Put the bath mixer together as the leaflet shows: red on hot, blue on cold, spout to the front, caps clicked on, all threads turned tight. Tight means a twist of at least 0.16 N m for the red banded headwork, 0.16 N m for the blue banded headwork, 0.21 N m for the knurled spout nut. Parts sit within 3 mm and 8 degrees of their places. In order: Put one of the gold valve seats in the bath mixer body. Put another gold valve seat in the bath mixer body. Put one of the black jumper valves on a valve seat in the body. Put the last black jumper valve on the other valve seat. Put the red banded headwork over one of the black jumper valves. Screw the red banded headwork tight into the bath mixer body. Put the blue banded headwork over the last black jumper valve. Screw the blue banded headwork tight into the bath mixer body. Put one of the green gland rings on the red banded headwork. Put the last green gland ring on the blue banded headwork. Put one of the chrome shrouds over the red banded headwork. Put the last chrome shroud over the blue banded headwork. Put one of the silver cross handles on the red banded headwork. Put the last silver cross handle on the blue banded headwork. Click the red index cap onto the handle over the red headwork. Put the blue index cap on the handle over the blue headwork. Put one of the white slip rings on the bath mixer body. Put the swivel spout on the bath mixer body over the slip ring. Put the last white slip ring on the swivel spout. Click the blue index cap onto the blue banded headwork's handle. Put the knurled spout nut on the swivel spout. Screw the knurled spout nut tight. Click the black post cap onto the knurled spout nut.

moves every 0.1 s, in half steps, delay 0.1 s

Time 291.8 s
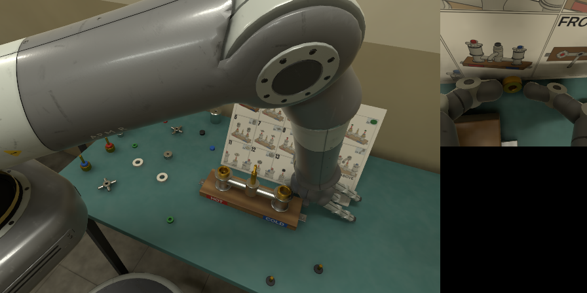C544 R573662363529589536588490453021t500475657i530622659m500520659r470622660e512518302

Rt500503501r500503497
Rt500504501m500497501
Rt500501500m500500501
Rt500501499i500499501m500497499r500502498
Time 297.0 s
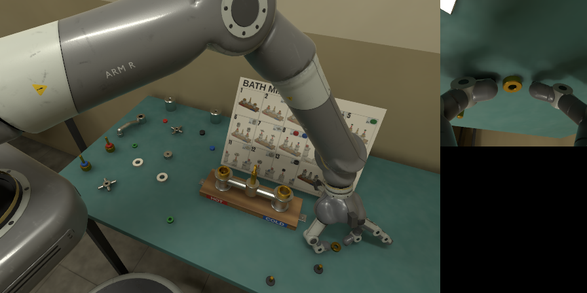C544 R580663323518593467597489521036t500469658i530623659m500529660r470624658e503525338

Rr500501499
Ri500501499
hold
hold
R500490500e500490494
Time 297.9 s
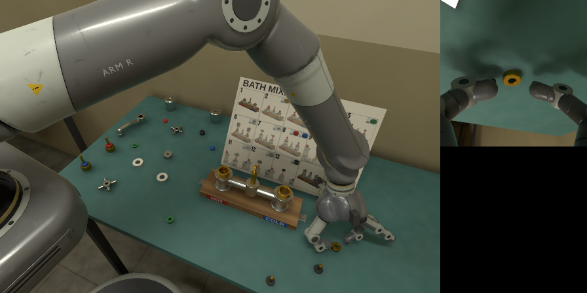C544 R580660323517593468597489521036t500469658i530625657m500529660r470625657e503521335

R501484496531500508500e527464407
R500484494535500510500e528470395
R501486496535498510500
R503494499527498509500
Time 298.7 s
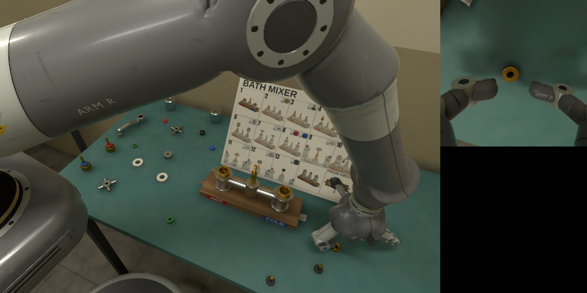C544 R581656323508600501598492519036t500469658i530625657m500529660r470625657e510514306

hold
R500508500
R500516500
R500524500
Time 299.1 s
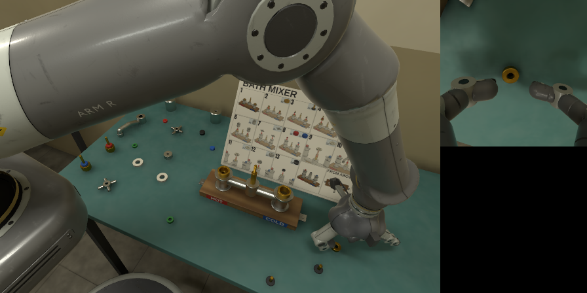C544 R581657323508600501598492518036t500469658i530625657m500529660r470625657e511515306

R500530500
R498526499
R500516500
R499508502
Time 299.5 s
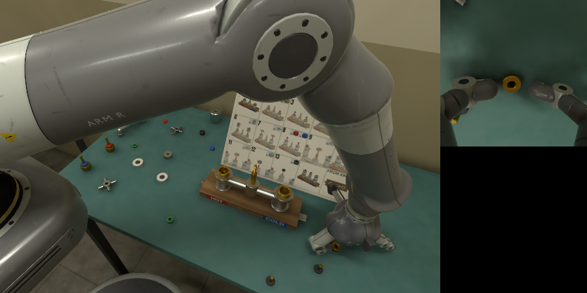C544 R581662322508600501598492518036t500469658i530625657m500529660r470625657e512519306

hold
hold
Rt500504500m500495500
Rt500505500
Rm500495500
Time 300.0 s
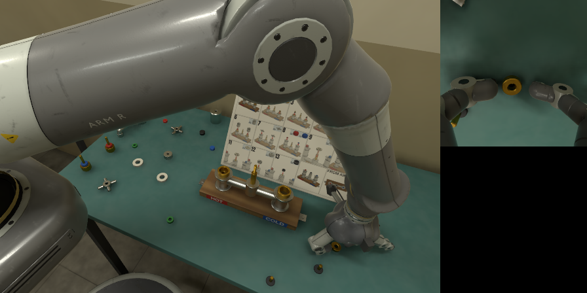C544 R581663323508600501598492518035t500470658i530625657m500528660r470625657e512520306

Rt500504500m500494500
Rm500495500
Rt500503500m500495500
Rt500503500m500494500
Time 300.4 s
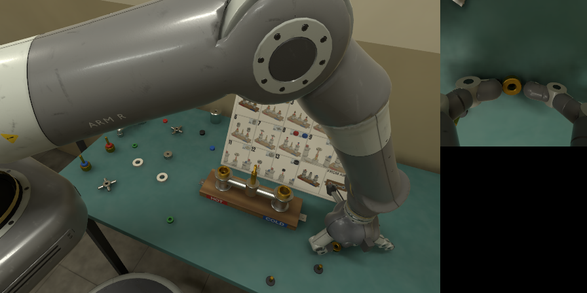C544 R581663323508600501598492518023t500475658i530625657m500521660r470625657e512520306

Rt500504500m500495500
Rt500500499m500499499
Rt500501498i500498502m500496497r500498502
Rt500502498i500495505m500495497r500495505
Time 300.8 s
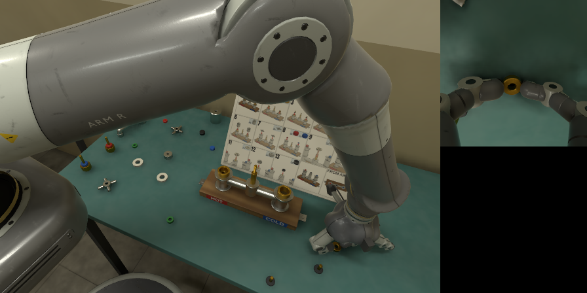C544 R581663323508600501598492518018t500476658i530625657m500518660r470625657e512519306

Rt500503498i500494505m500494498r500494505
Ri500495504m500495499r500495504
Ri500496503r500496503
Rt500503499i500494504m500495498r500494504
R500500500t500504498i500493505m500494497r500493505
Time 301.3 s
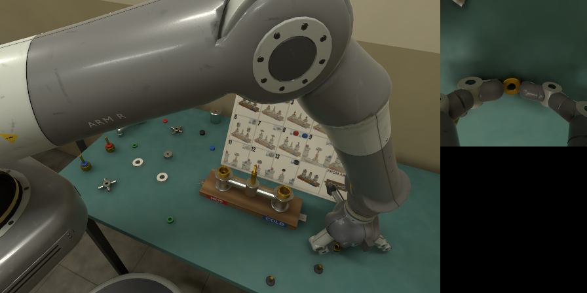C544 R581663323508600501598492518017t500477658i530617663m500517660r470617664e512519306

R500496500t500505498i500492506m500493497r500492506
R500488500i500492505m500492496r500492505
R500480500t500506498i500492505m500491496r500492505
R495472502
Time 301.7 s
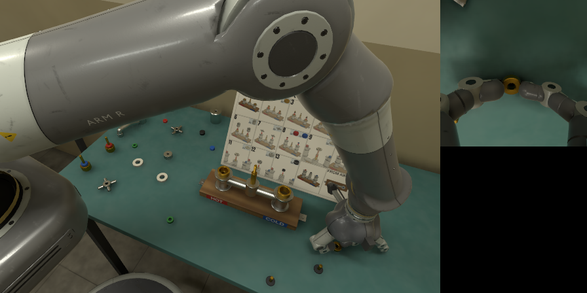C544 R581661323508600501598492518016t500477658i530608669m500516660r470608670e512518306

R481462514t500507497i500492504m500490495r500492504
R467450528502498501500
R450442543499496502500i500493503r500493503
R440438553499496502500i500494503r500494503
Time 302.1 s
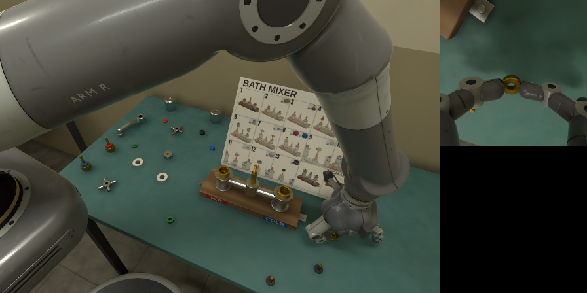C544 R574650328508600502598492520016t500477658i530599674m500516660r470599674e506506309

R433436559499496502500
R431436558499496502500
R431442558499496502500
R432448557499496502500
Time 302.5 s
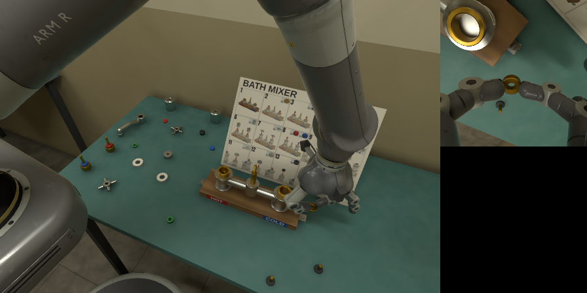C544 R558636342508600502597492523016t500477658i530595676m500516660r470595676e495491316

R440464551499496502500
R450482543499496502500
R467502528
R484512513
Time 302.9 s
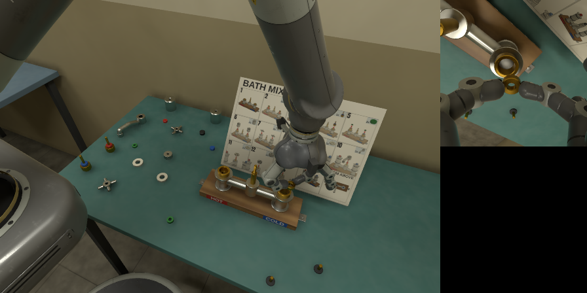C544 R548632351508600502596492525016t500477658i530595676m500516660r470595676e488485322

R494510504
hold
hold
R500500500
hold
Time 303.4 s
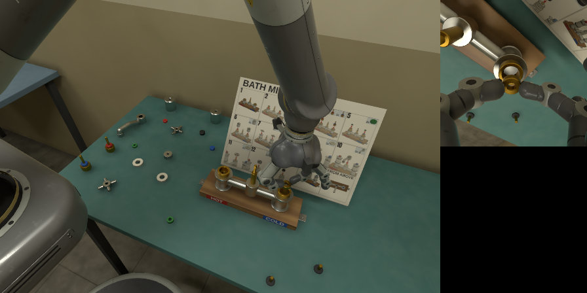C544 R547633352507600502596492525016t500477658i530595676m500516660r470595676e489485322

R500504500
R500510500501500503500
R502516501500500506500
R502520501499500508500
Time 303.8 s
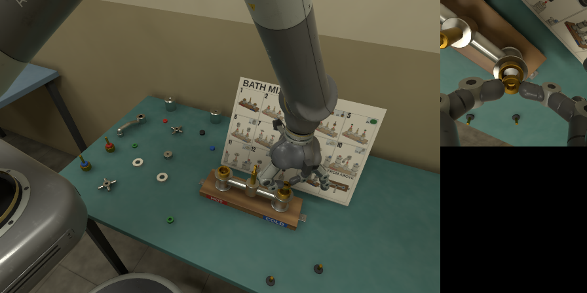C544 R547634352506600502597494525016t500477658i530595676m500516660r470595676e490486322

R501516503
R500512500
hold
hold
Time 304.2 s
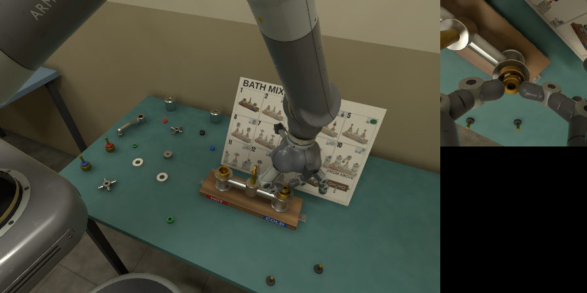C544 R547638352503600501597497525016t500477658i530595676m500516660r470595676e493490323

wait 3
R497500501
R497502501
R500502500
R500502500
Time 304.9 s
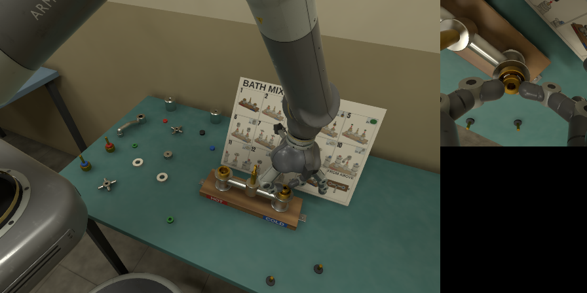C544 R547638352503600502597497525016t500477658i530595676m500516660r470595676e493490323

R500504500
R500504500
R500502500
R500502500
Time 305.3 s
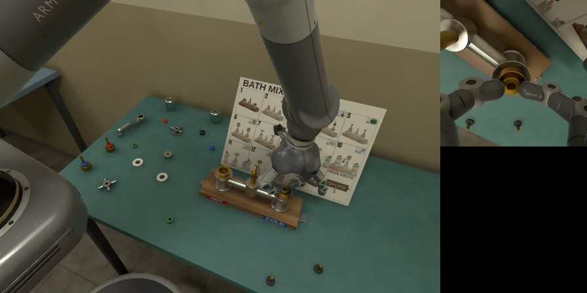C544 R547639352503600502597497525016t500477658i530595676m500516660r470595676e493490323

hold
hold
hold
Rt500504498m500495498
Rt500499500m500499500
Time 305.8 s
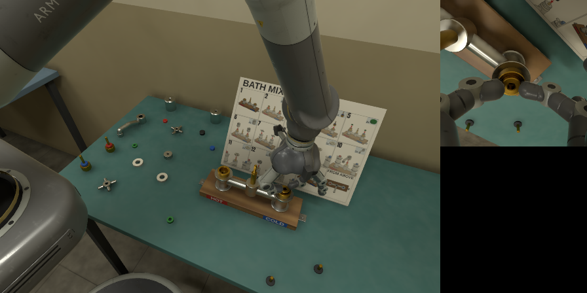C544 R547639352503600502597497525016t500477658i530595676m500516660r470595676e493491323

Rt500498500m500502500
Rt500497500m500503500
Rt500495500i500504498m500507500r500504498
Rt500495500i500516491m500509500r500516491
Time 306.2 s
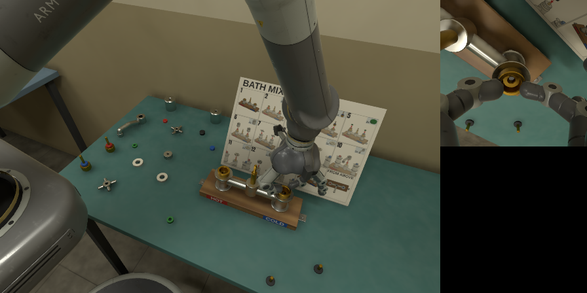C544 R547639352503600502597497525021t500475658i530595676m500519660r470595676e493491323

Ri500517491r500520489
Rt500498500i500516490r500520488
Ri500515490r500515489
Ri500513490r500510492
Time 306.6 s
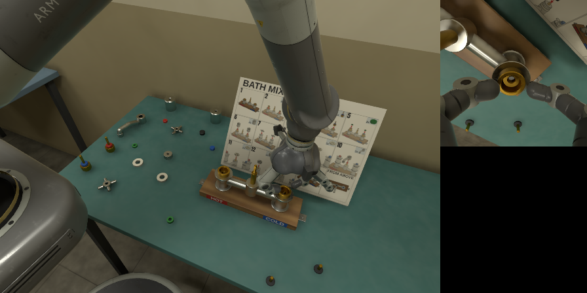C544 R547639352503600502597497525031t500471658i530615665m500526660r470619662e493491323

hold
Rt500501500
Ri500503497r500503497
hold
hold
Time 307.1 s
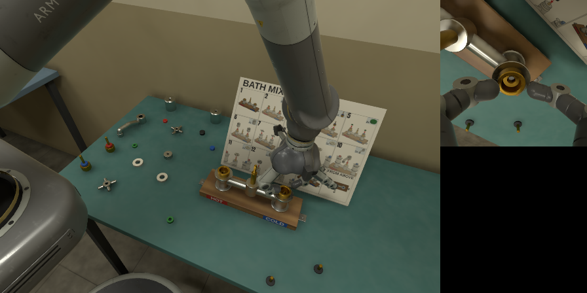C544 R547639352503600502597497525031t500472658i530622660m500526660r470623658e493491323

R498488499i500504496r500503497
R500476496
R496472483500504500500
R491476468500510500500t500504500i500503497m500496500r500503497
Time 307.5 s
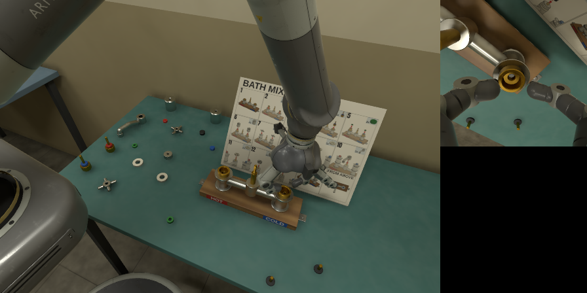C544 R547636351503600502597496525031t500472658i530622660m500526660r470622660e491487321

R487488447500518500500t500505500m500495500
R482504428500526500500m500495500
R480518416501530498500t500500499i500503497m500498499
R478526409499530497500t500502499i500502498m500496498r500502498
